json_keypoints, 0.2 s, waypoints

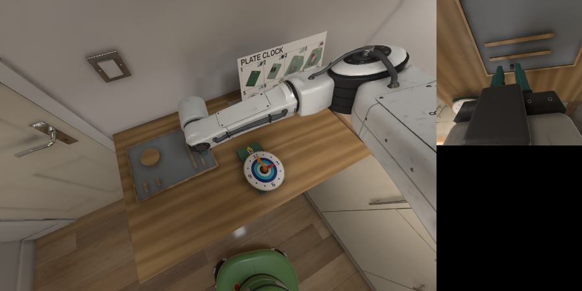R 751 206 63, 0 0 -100, 95 30 -1, 26. Base. Head -10 64. Camera 503 184 597, 43 -8 -90, -17 -98 0
{"arm": {"points": [751.3, 206.3, 183.0, 728.9, 199.1, 63.1, 772.5, 213.0, 62.9]}, "base": [0.0, 0.0, 0.000], "head": [-0.175, 1.119]}

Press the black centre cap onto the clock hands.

{"arm": {"points": [750.8, 205.6, 172.6, 729.1, 199.0, 52.6, 772.6, 213.0, 52.6]}, "base": [0.2, -0.2, 0.000], "head": [-0.185, 1.112]}
